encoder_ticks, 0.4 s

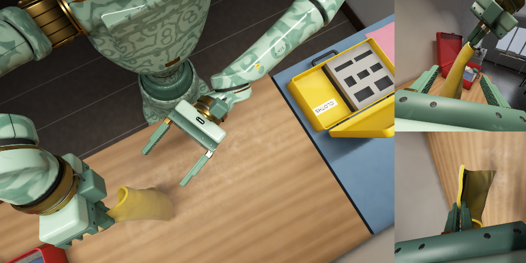R joints 138 53 -99 100 132 -112 -5, 522 -298 473, 46 -5 -89, -88 5 -46, 4. L joints 122 13 -115 104 133 28 146, 492 -170 430, 34 -94 -3, -94 -34 0, 86. Torso joints 322. Base. Camera 545 -128 874, -17 10 -98, 51 86 -1
3616,2655,921,3184,3553,773,1996,4,3436,2201,744,3237,3563,2362,3704,86,322,0,0,2048

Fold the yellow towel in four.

3614,2655,921,3185,3551,774,1996,0,3415,2118,759,3137,3578,2341,3719,94,323,0,0,2048
